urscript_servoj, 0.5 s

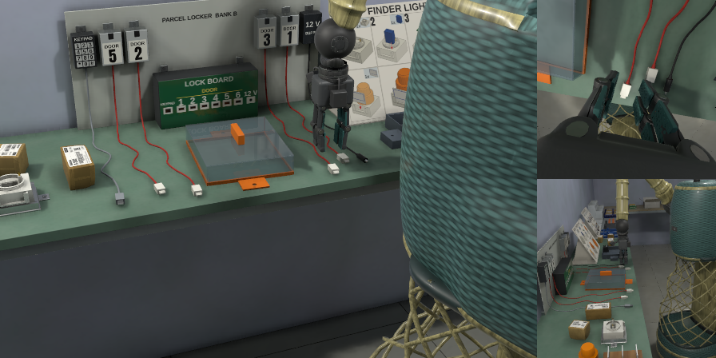R joints 140 0 19 131 134 16 83, 529 -86 72, 0 0 -100, -40 -92 0, 36. Torso joints 631. Camera -577 1006 780, 68 -56 -46, -63 -77 1
servoj([2.4515, -0.0032, 0.3235, 2.2827, 2.3327, 0.2778, 1.4550])
rq_move(173)
set_torso([0.631])

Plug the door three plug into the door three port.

servoj([2.4128, -0.0387, 0.2936, 2.2744, 2.3154, 0.2243, 1.4705])
rq_move(198)
